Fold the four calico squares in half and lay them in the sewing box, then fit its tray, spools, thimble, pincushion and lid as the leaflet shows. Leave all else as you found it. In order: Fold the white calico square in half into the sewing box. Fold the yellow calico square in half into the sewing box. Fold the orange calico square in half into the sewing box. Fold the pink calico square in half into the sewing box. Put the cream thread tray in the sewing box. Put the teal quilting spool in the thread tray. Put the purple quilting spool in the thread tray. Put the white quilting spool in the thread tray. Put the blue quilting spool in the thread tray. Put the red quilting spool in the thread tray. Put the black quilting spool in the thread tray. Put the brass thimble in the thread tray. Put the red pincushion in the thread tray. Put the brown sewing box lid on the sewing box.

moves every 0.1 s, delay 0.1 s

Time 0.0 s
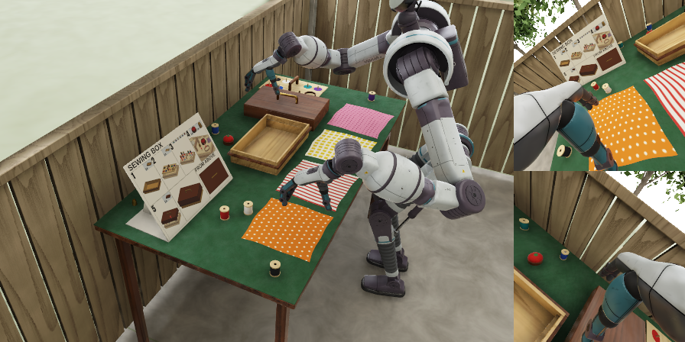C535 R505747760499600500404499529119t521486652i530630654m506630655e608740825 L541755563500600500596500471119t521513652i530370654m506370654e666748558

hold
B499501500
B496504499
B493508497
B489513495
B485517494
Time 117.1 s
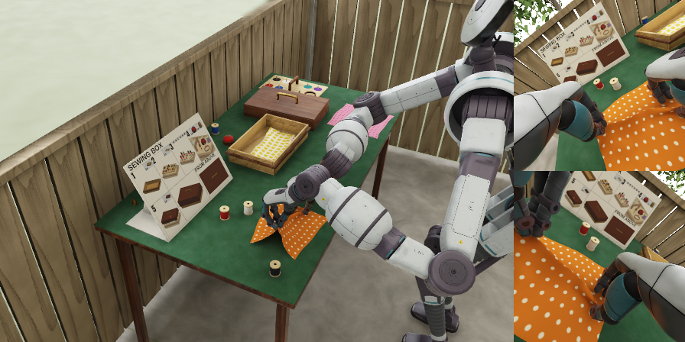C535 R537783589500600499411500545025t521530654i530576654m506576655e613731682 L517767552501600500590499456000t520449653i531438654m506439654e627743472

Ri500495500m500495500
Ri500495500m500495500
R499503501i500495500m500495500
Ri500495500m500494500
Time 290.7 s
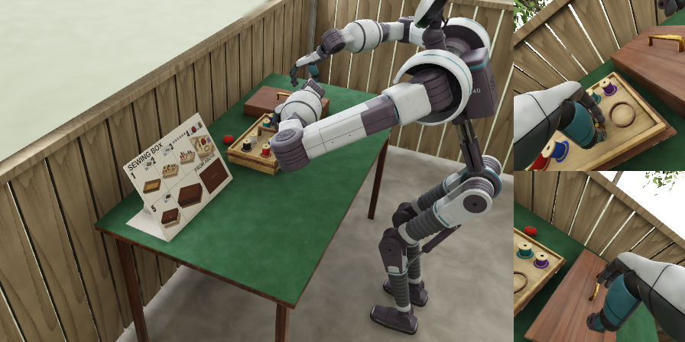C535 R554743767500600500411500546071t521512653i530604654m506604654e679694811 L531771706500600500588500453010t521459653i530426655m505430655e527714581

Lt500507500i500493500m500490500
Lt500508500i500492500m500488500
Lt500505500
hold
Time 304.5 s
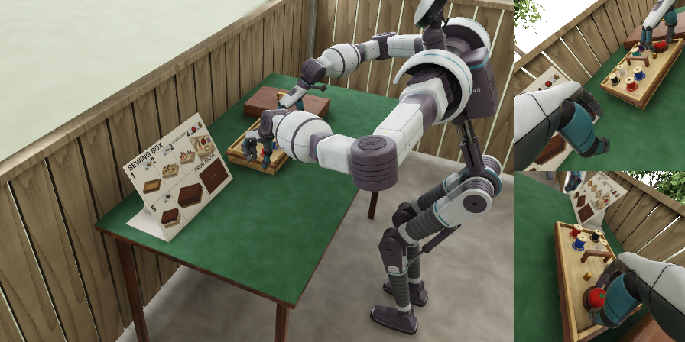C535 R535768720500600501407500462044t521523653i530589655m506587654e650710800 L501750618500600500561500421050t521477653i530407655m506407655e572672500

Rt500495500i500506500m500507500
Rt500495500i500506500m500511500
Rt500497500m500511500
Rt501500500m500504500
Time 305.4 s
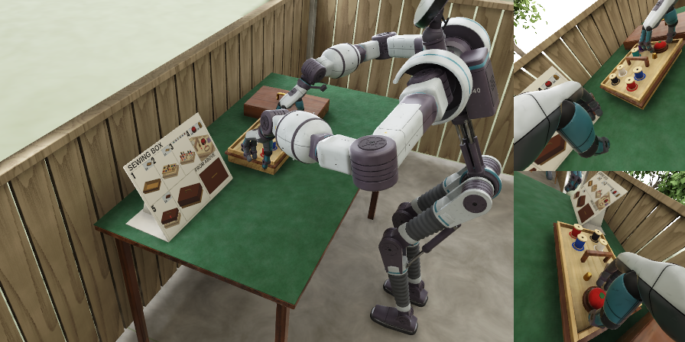C535 R535768720500600501407500462056t521520653i530596655m506597654e650710800 L501750618500600500561500421050t521477653i530407655m506407655e572672500

R499478500
R500473503499498500500
R500469515499494500500
R501470527500490500500
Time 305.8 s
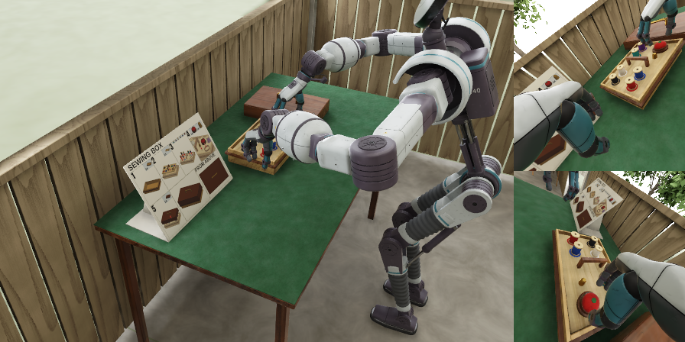C535 R535757721500600500408500460056t521520653i530596655m506597654e650706801 L501750618500600500561500421050t521477653i530407655m506407655e572672500

R501478535500488500500
R502487540499487499500t500501500i500499500m500499500e515485509
R502493541499486499500t500503500i500497500e514489507
R502495542500486500500t500501500i500499500e512493505
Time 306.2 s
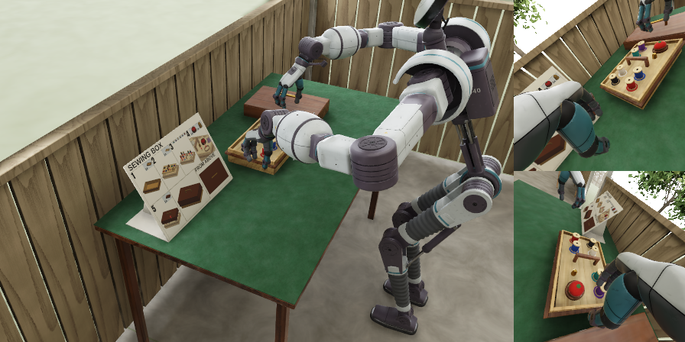C535 R536749737500600500417500444055t521520653i530595655m506596654e655698805 L501751618500600500561500421050t521477653i530407655m506407655e572672500

R503497543500485500500t500502500i500498500e509497503
R503498544500485499500t500501500i500499500m500499501e506499502
R502498544500486499500t500502500i500498500e503498501
R501499543500486499500t500506499i500496499m500498499
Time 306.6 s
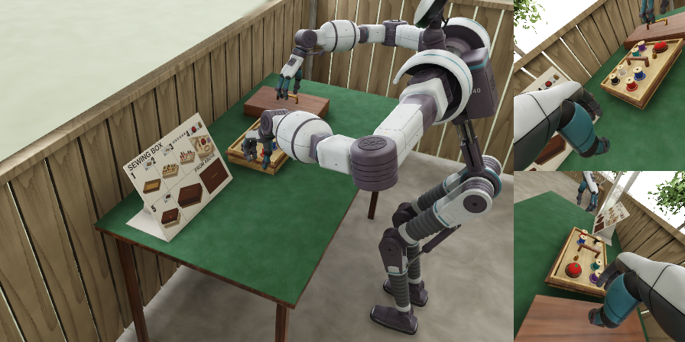C535 R537748755499600500432499427052t522522653i530593655m506595655e660697807 L501750618500600500561500421050t521477653i530407655m506407655e572672500

R501500543500485499500t500501500i499500500m500499500
R500503540500486499500t500499500m500499500
R499507535500488499500i500502500
R499511528501491499500
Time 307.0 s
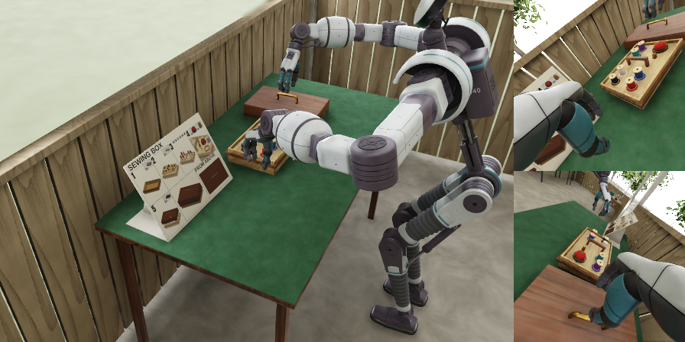C535 R537748773499600499449499414049t521524653i529593655m506594655e659697806 L501750618500600500561500421050t521477653i530407655m506407655e572672500

R499509519501494499500
R499506511501496499500
R499503505
hold
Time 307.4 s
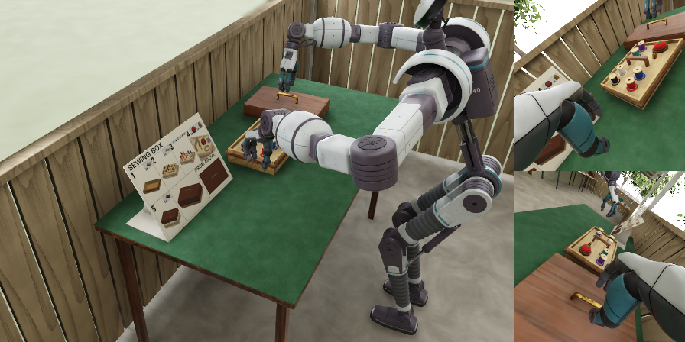C535 R536751781500600499457499410050t521523653i530593654m506594655e655699805 L501750618500600500561500421050t521477653i530407655m506407655e572672500

hold
hold
R500503500500500501500t500501500e501498501
R499507500t500505500i500497500m500498500
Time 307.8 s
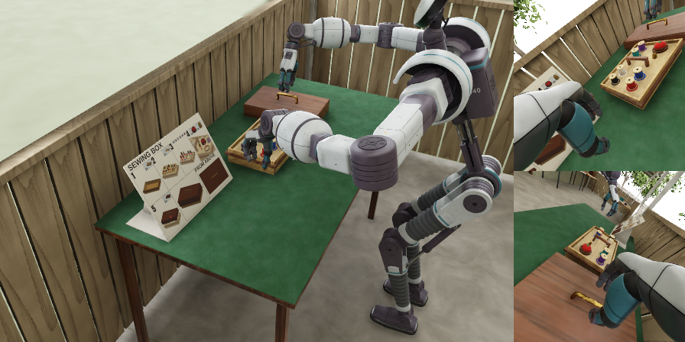C535 R536752781500600500457500410049t521523653i530593654m506594655e655699805 L501750618500600500561500421050t521477653i530407655m506407655e572672500

R499510500t500503500m500497500
R500511499501499501500i500499500m500499500
R500512499t500505500i500497500m500498500
R499512499t500502500i500498500m500497500
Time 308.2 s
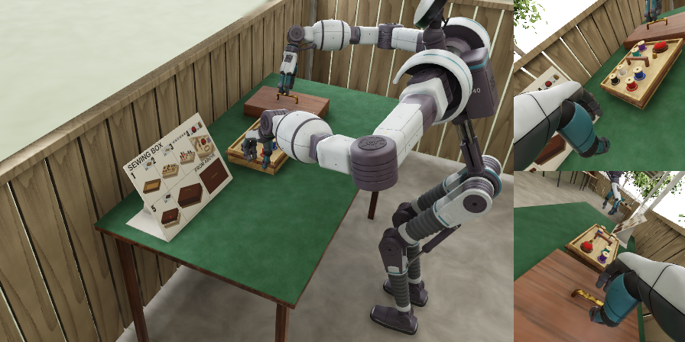C535 R536756781498600501458500409044t522526653i530590654m506591654e655700805 L501751618500600500561500421050t521477653i530407655m506407655e572672500

R499512500t500503500i500496500m500495500
R500510500i500499500m500499500
R500508500t500505499i500497499m500499499
R500506500t500501500i500498500m500497500
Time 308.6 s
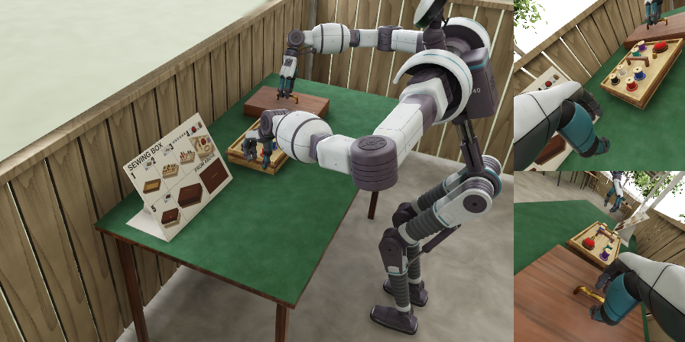C535 R536761781498600501457500410037t522530653i530587654m506588654e655702804 L501750618500600500561500421050t521477653i530407655m506407655e572672500

R500505499i500500501m500499500
R500504499t500503500i500498500m500498500
Rt500501500i500499500m500498500
Rt500502500i500498500m500499500
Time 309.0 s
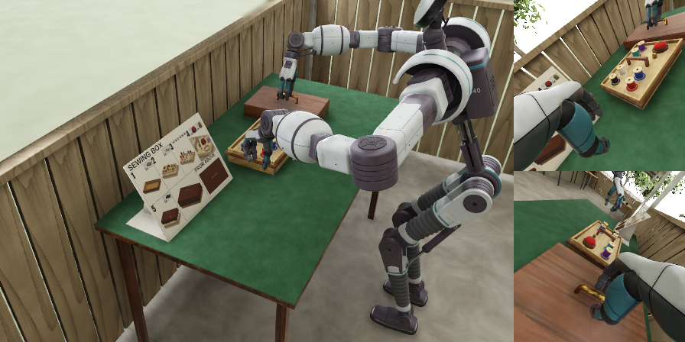C535 R536763780498600501458500409032t522533653i530585654m506586654e655703804 L501750618500600500561500421050t521477653i530407655m506407655e572672500

Rt500505499i500496499m500498499
Rt500499500i501500500m500500501
Rt500499500i500500501m500499500
Rt500502501i500498501m500496501
Rt500503501i500495500m500495500
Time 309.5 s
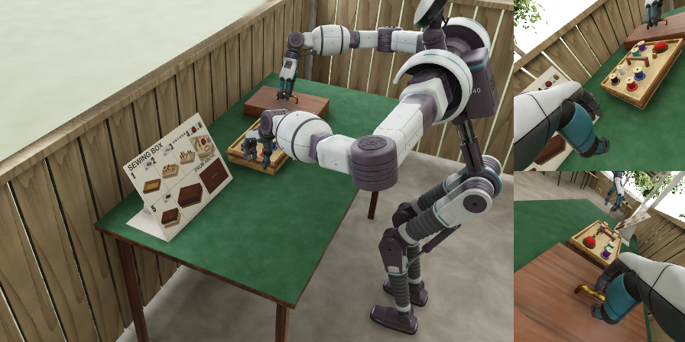C535 R536763780498600501458500409029t522534653i530584655m506584654e655703804 L501750618500600500561500421050t521477653i530407655m506407655e572672500

Rt500504500i500493499m500495500
Rt499505500i500494500m500494500
Ri500495500m500495500
Rt500504500i500495500m500495500
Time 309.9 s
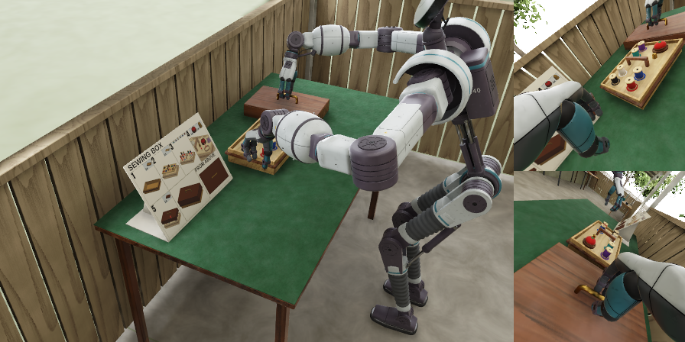C535 R536763780498600501458500409016t521539653i530576655m506576655e655703804 L501750618500600500561500421050t521477653i530407655m506407655e572672500

Rt500505500i500495500m500494500
Rt500505500i499500500m500499500
Rt500505500i500501499
Rt500502499i500496499m500497499
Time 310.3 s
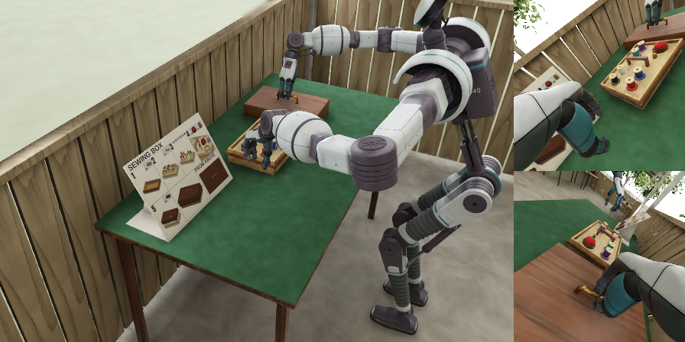C535 R536762780498600501458500409009t521543654i530574655m506574655e655703804 L501750618500600500561500421050t521477653i530407655m506407655e572672500

Rt501506498i500491498m500494498
Rt501511496i500488497m500492497
Rt501513495
hold
Ri499491497
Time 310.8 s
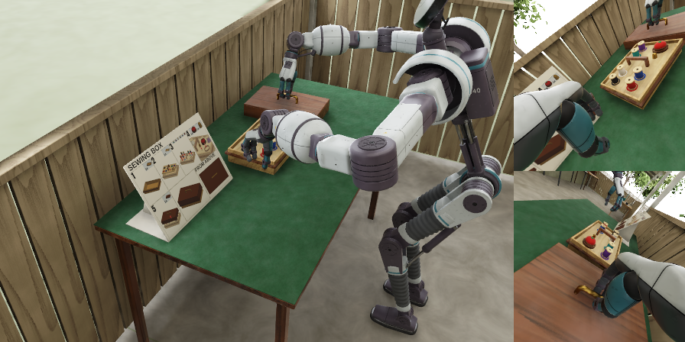C535 R536763780498600501458500409006t521544653i530571655m505572655e655703804 L501751618500600500561500421050t521477653i530407655m506407655e572672500

Rt501513496
hold
hold
Rt502519493i499487495m501493497
Rt502522492i499485494m501492496
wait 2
R500497500
R500495500t503522492
R500491500
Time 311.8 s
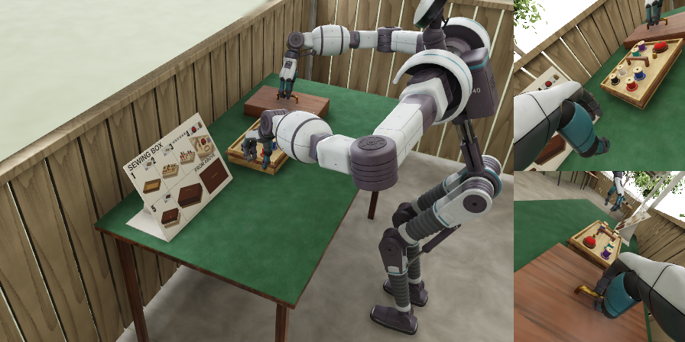C535 R536763781498600501457500409006t521544653i529570654m506571654e655703804 L501751618500600500561500421050t521477653i530407655m506407655e572672500

R500489500
R501486500e500491503
R501481499
R500477500
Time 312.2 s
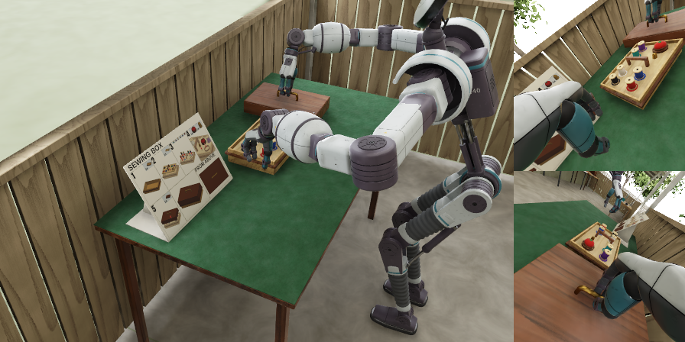C535 R536758781498600501458500409006t521544653i529570654m506571654e655701804 L501751618500600500561500421050t521477653i530407655m506407655e572672500

R500476500
R501474500
R501471500
R501471500e499488502
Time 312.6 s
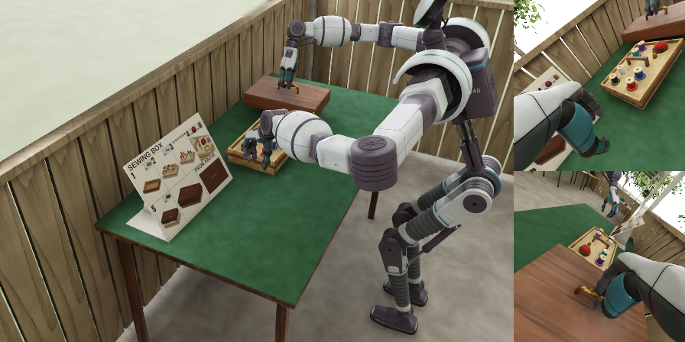C535 R536748781498600501458500409006t521544653i529570654m506571654e655698805 L501750618500600500561500421050t521477653i530407655m506407655e572672500

R500472499e499487502
R500474499e499488502
R500477499e499489502
R500480500
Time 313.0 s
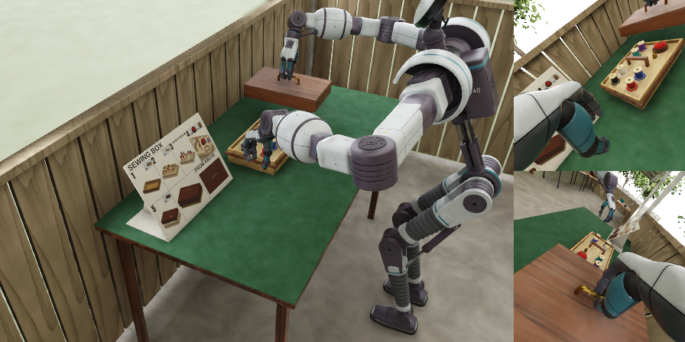C535 R536737780498600501458500409006t521544653i529570654m506571654e655693806 L501751618500600500561500421050t521477653i530407655m506407655e572672500

R501483500
R501488500
R500490500
hold
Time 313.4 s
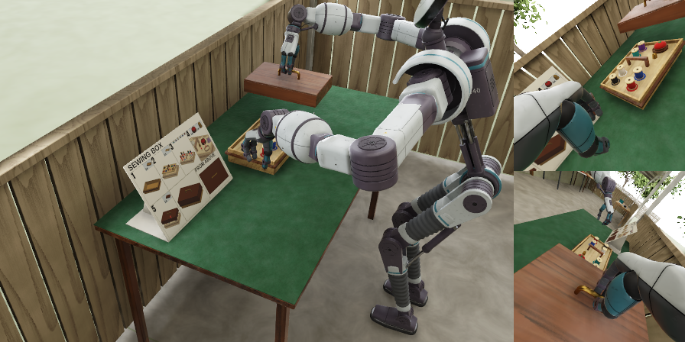C535 R536731781498600501458500409006t521544653i529570654m506571654e655690807 L501750618500600500561500421050t521477653i530407655m506407655e572672500

hold
hold
R499498497500501500500
R498498493500503500500
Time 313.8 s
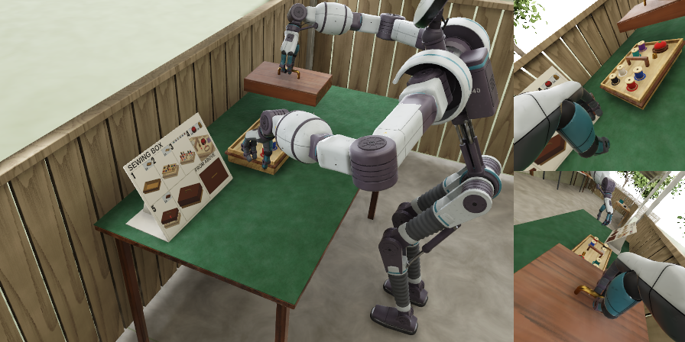C535 R536730780498600501457500410006t521544653i529570654m506571654e655689807 L501751618500600500561500421050t521477653i530407655m506407655e572672500

R497498488500506500500
R496498484500509500500
R495497481500511501500
R494497479499512501500
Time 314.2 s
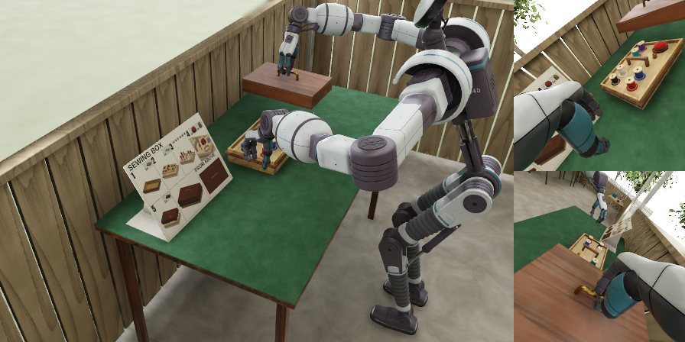C535 R535730775499600501448500414006t521544653i529570654m506571654e655690807 L501751618500600500561500421050t521477653i530407655m506407655e572672500

R494497478499512500500e503497501
R494498478500512500500e502495501
R493497478500512501500e502496501
R494499478499512501500e501498501
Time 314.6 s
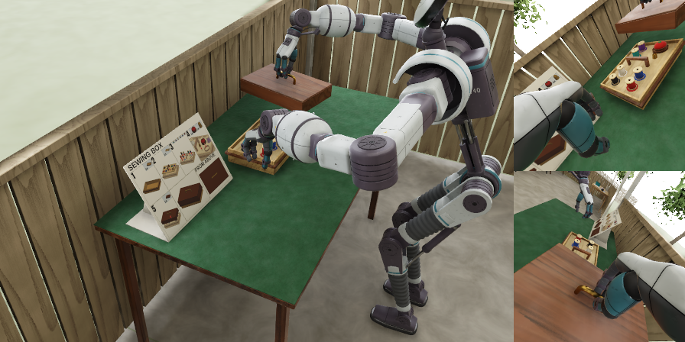C535 R532730765499600501433500425006t521544653i529570654m506571654e656689807 L501750618500600500561500421050t521477653i530407655m506407655e572672500

R494498479499512501500
R494498479500513501500
R494498479500513500500
R494498478500512500500
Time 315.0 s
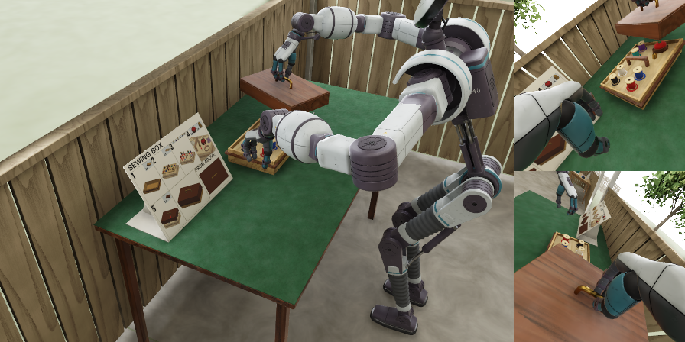C535 R529730756499600500420499440006t521544653i529570654m506571654e656688807 L501750618500600500561500421050t521477653i530407655m506407655e572672500

R494497478500512501500
R494498479500512501500t502522492m500493497
R494498479500512500500
R494498479500512500500e490495497
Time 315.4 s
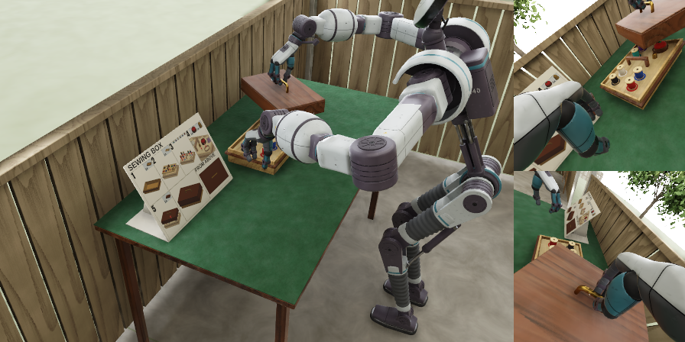C535 R526730747499600500411499455006t521544653i529570654m505571654e653687807 L501751618500600500561500421050t521477653i530407655m506407655e572672500

R494498479500512501500e490495497
R494498479500512501500e488498496
R494499479500512500500e486500495
R494497479500512500500e484499494
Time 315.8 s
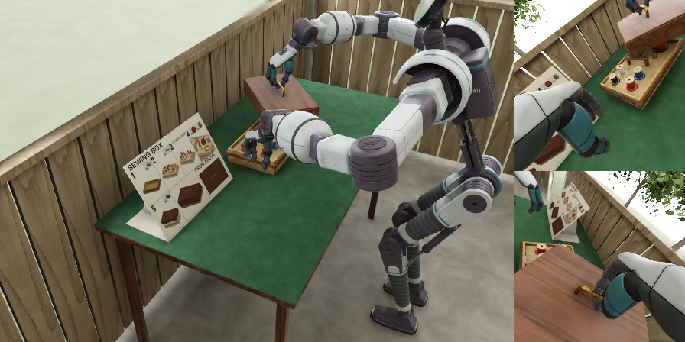C535 R523730738499600499404499473006t521544653i529570654m505571654e648686805 L501751618500600500561500421050t521477653i530407655m506407655e572672500

R493498479500512500500e483499493
R494499479500512500500e482500492
R494498478501512501500e480500491
R494499478501512500500e479501490
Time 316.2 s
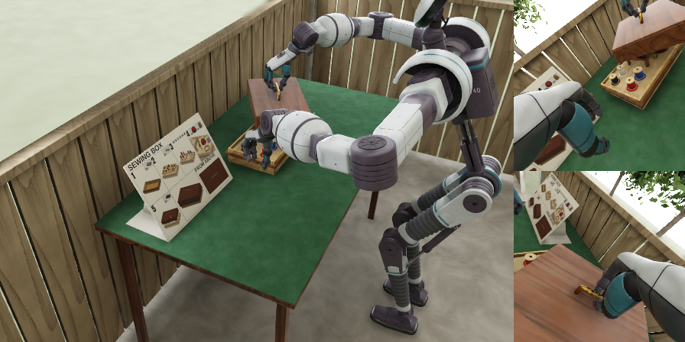C535 R521729729499600499400499491006t521544653i529570654m505571654e640686802 L501750618500600500561500421050t521477653i530407655m506407655e572672500

R494498477500512500500e477500488
R493497478500512500500e476498487
R494498478500512500500
R494498477500512500500
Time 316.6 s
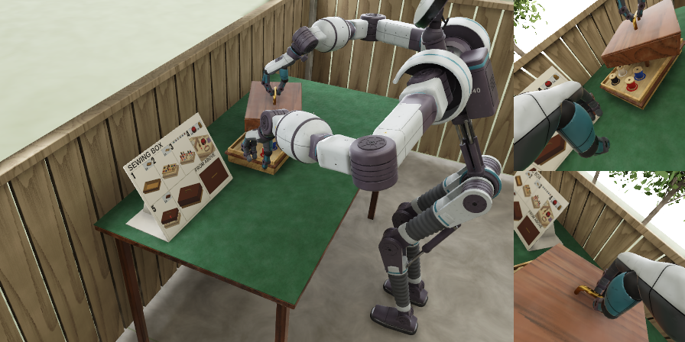C535 R518729719499600499400499509006t521545653i529570654m505571654e631686797 L501751618500600500561500421050t521477653i530407655m506407655e572672500

R493499475501512500500
R492499473501513500500
R492500471501513500500e470500478
R493502471501512500500e471500477
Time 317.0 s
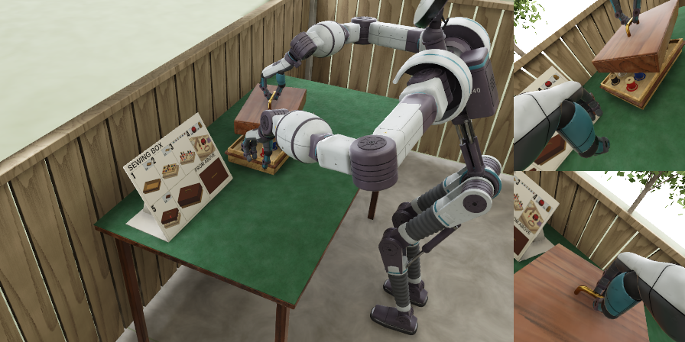C535 R515730708499600499404500528006t521545653i529570654m505571654e619688789 L501750618500600500561500421050t521477653i530407655m506407655e572672500

R494504475501512500500e474502478
R496507481501511500500e479504481
R498514488500507500500e488508487
R499521494500503501500e496510494
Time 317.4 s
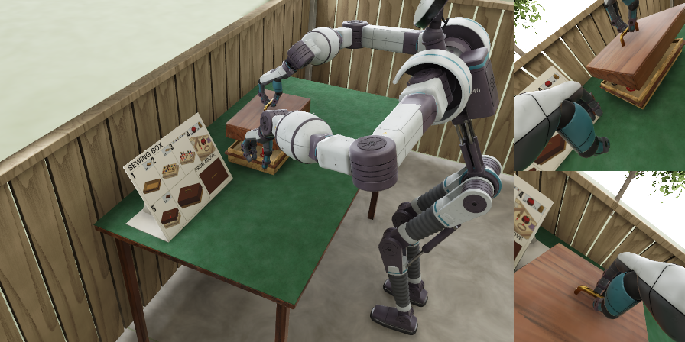C535 R512733699499600499410500544006t521545653i529570654m505571654e608689780 L501751618500600500561500421050t521477653i530407655m506407655e572672500

R500522499
R500517500500500500500
R501511499
R501507499
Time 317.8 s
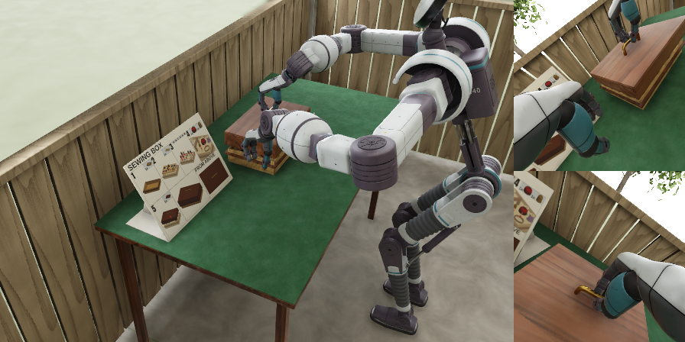C535 R512742698499600499411500546006t521544653i529570654m505571654e607694778 L501750618500600500561500421050t521477653i530407655m506407655e572672500

hold
hold
hold
hold
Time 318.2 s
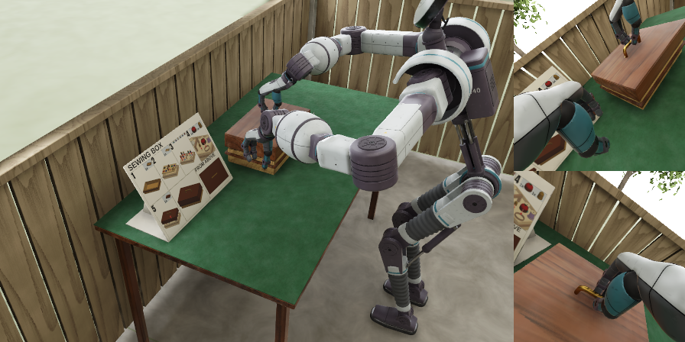C535 R512743698499600499411500545006t521544653i529570654m505571654e608695778 L501750618500600500561500421050t521477653i530407655m506407655e572672500

Rt501522492m501494498
hold
R500499499501501499500
R500501499
